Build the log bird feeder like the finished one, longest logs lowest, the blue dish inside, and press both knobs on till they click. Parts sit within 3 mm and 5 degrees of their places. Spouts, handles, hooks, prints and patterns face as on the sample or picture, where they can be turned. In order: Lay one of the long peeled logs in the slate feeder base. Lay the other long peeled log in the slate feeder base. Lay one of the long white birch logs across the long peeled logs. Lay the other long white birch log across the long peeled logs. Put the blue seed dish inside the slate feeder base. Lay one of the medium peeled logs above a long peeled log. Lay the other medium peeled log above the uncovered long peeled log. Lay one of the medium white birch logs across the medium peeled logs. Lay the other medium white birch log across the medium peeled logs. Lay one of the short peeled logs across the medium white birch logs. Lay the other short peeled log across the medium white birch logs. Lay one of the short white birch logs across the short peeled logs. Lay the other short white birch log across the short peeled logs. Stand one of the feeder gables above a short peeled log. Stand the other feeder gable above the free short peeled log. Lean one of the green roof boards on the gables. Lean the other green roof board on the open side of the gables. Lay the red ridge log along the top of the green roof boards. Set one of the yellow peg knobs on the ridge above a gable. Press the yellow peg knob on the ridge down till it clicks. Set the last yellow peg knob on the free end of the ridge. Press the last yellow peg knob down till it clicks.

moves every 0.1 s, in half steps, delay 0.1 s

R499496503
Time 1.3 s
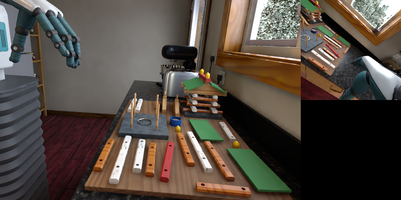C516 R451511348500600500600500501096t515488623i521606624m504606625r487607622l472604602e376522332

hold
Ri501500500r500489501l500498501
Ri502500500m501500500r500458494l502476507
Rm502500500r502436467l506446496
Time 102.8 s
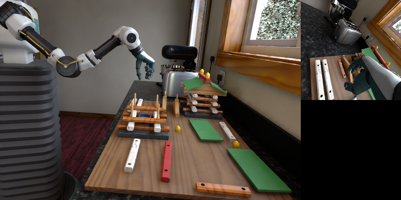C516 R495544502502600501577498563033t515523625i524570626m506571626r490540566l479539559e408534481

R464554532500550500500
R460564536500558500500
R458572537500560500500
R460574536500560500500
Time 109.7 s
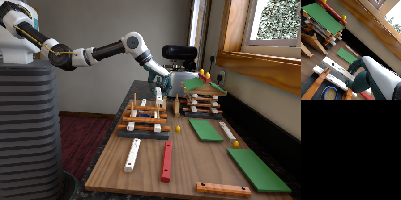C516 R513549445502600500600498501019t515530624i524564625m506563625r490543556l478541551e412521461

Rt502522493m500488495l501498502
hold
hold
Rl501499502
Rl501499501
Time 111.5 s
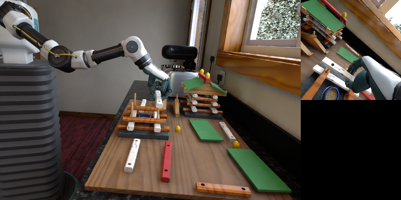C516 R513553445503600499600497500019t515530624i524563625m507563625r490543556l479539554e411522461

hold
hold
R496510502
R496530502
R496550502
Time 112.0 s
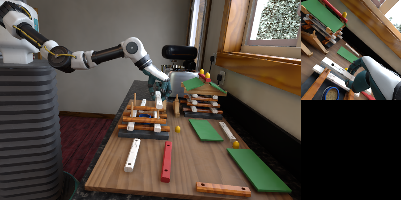C516 R513554445503600499600497500019t515530624i524563625m507563625r490543556l479539554e411523461

R496558502
R496548502
R496534502
R496512502
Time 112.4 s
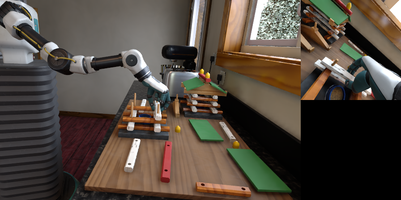C516 R513565445503600499600497500019t515530624i524563625m507563625r490543556l479539554e410525463

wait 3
Rt501511497i499495499m499494498
Rt501500500i500499500m500499500
R496498500t500498500i500502500m500502500
Rt500496500i500504500m500504500
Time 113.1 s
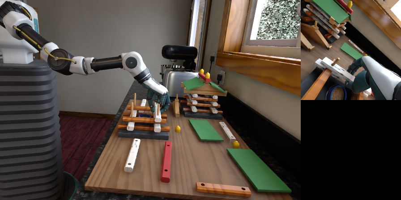C516 R513566445503600499600497500021t515528625i524564626m507564625r490543556l479539554e410526463

Rt500495500i500507500m500507500r500499502l500500501
Rr500498504l500500502
R496494502t500498500i500503500r500499503l500501504
Rm499501500r500499506
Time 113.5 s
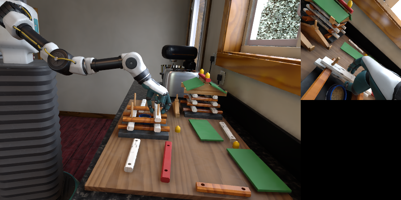C516 R513567445503600499600497500032t515523625i524570626m507570625r490541559l479539555e410526463

R496486502l500500503
R496474502r500499505
R496454502r500500502l500500502
R497440504r500500502
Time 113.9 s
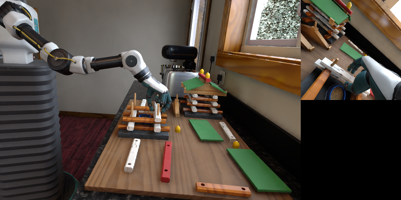C516 R513564445503600499600497500033t515523624i524571626m506571625r490540565l479539559e410525463

R494428514
R488420533
R481430564500502500500
R474456594
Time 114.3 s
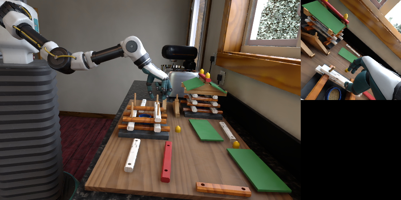C516 R512550449504600499600496500033t515523624i524571626m506571625r490540566l479539560e410524462

R470488617
R468508622501502502500
R468524622
R470534617
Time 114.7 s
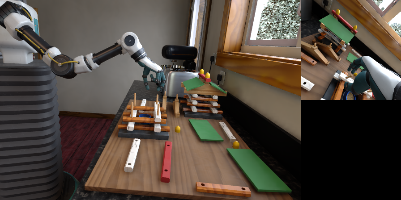C516 R507549471503600499600497498033t515523624i524571626m506571625r490540566l479539560e408532471

R469542615
R470546612500502500500
R470550609
R471554607
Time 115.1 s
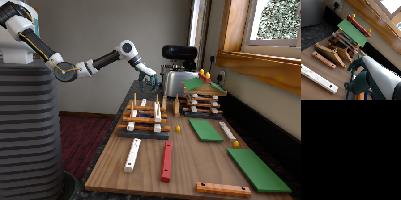C516 R501558493503600499600497497033t515523624i524571626m506571625r490540566l479539560e403540487

R473556597
R477552579
R484544553
R493536526
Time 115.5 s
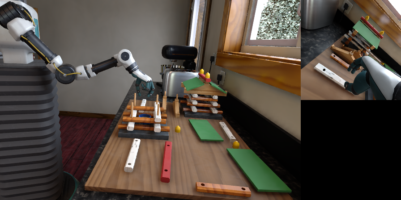C516 R496569511503600499600497497033t515523624i524571626m506571625r490540566l479539560e396545501

R497524508
hold
R496500502502502499500
hold
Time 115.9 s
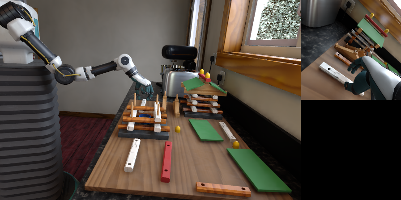C516 R496574513503600499600497497033t515523624i524571626m506571625r490540566l479539560e394546503

R496496502500500500500
hold
hold
R497510499
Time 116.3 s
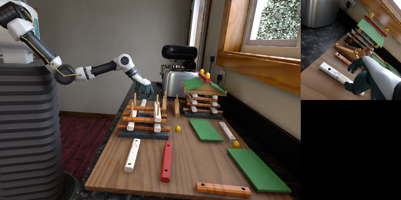C516 R496574513503600500600497497033t515523624i524571626m506571625r490540566l479539560e394546503

R496524497500502500500
R495534498
R496530500
R496528502
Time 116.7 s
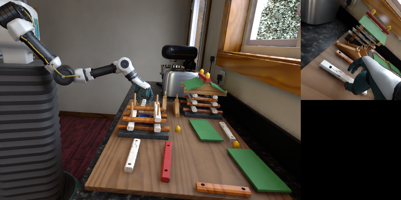C516 R496579512503600500600497496033t515523624i524571626m506571625r490540566l479539560e393547503

R496524502
R496514502
hold
hold
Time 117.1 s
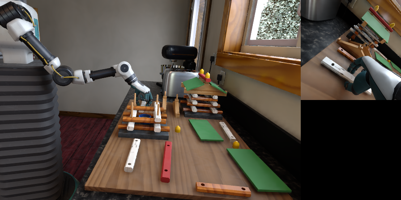C516 R496583513503600500600497496033t515523624i524571626m506571625r490540566l479539560e392548502

Rt500505500i500494500m500495500
hold
R498498501t500505500i500494500m500495500
Rt500505500i500494500m500495500
Rt500505500i500494500m500495500
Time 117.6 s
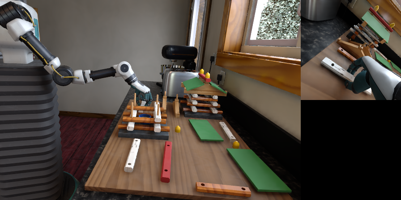C516 R496583513503600500600497496024t515527625i524565626m506566625r490540566l479539560e392547502

Rt500501500i499499500m500495500
Rt500506499i499496499m500498499
Rt501515496i498492497m500495497r500500498l500500498
Rt502523492i498488496m500491495r500500497l501500497
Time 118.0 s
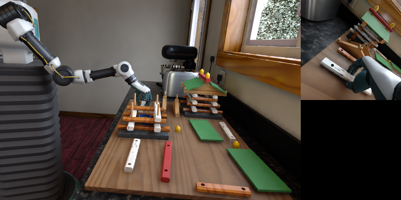C516 R496583513503600500600497496021t515527625i524563626m506563626r490540566l479539560e392547502

Rt503525491i498487495m500490495
R498496501500500500500i498487496m499489496r500500497l501501497
R498484501r500500497
R498468501l500500498
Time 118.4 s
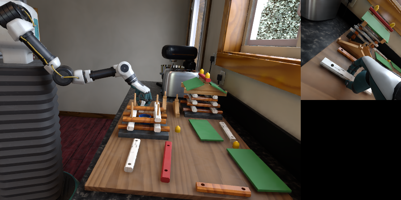C516 R496583513502600500600498496019t515529624i524562626m506563625r490540562l479540556e392547502

R497448499r500500497l500500498
R496434497
R496416484t502524492r500501497l500501498
R495402469
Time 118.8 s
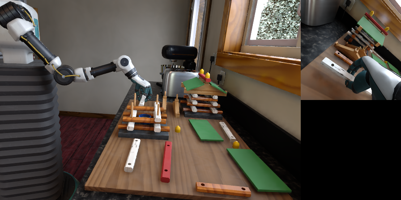C516 R496574512503600500600497496019t515529624i523562626m506563625r491540559l479540554e393547502

R492396445500498500500
R490402427r499501498l500501498
R487416408
R485426395500498500500
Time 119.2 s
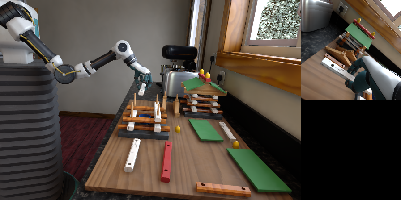C516 R495555500503600500600497497019t514529624i523562626m506563625r490542557l478541552e398544495

R484444389
R484454385500498500500
R483466383500498500500
R482474381
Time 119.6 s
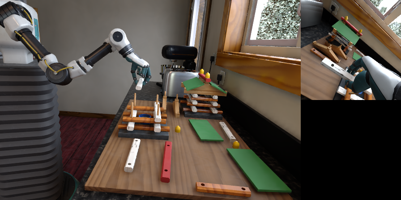C516 R492545477503600500600497498018t514529624i523562626m506563625r490542556l478542551e400541474

R481486379500498500500
R483496383500498500500
R484510398500498500500
R489518420500498500500
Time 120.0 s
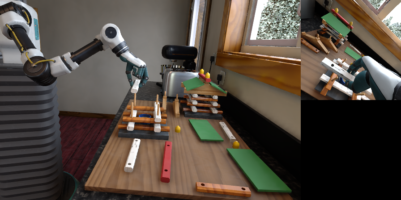C516 R489543454503600500600497499018t514529624i523562626m506563625r490542556l478542551e394534447

R492526453
R496524479
R498516496
hold
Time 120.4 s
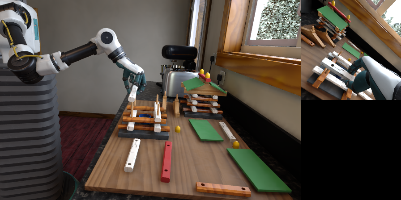C516 R488549445502600500600498500018t514529624i523562626m506563625r490542556l478542551e388529436

hold
hold
Rm500489495r500501500l501498502
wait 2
Rl501499502
Rl501499502
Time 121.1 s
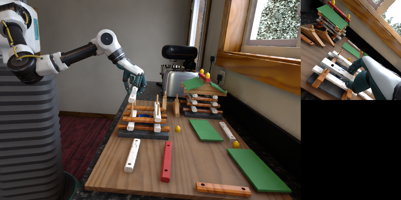C516 R488549444502600500600498500018t514529624i523562626m506563625r490543556l479539553e387530436

Rl501499501
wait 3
R498500505501502497500
R500504504501504497500
R500508504
R499508503
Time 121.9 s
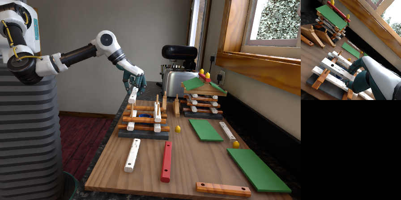C516 R488550445504600500600496499018t514529624i523562626m506563625r490543556l479539554e387530436

R497510504
R496510502
hold
hold
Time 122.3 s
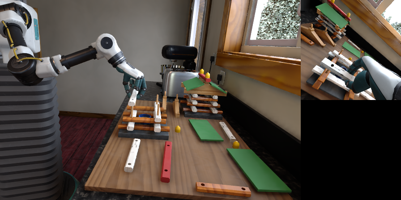C516 R488553445503600500600497498018t514529624i523562626m506563625r490543556l479539554e386531437

hold
R499512503
R499530503
R496550502
R498556501
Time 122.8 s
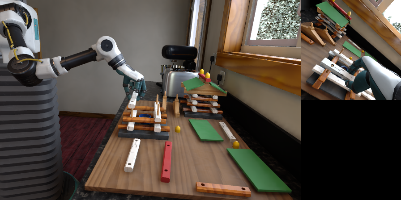C516 R488556445503600500600497498018t514529624i523562626m506563625r490543556l479539554e386533437

R496552502
R499534503
R497514504
R498502501
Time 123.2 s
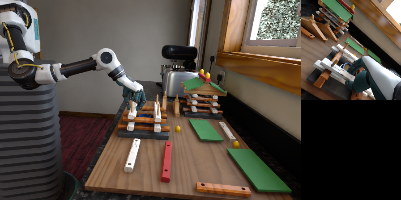C516 R488566445503600500600497498018t514529624i523562626m506563625r490543556l479539554e384537440

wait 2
Rt501512497i499493498m500494498
Rt501500500i500499500m500499500
Rt500498500i500502500m500502500
Rt500496500i500505500m500504500
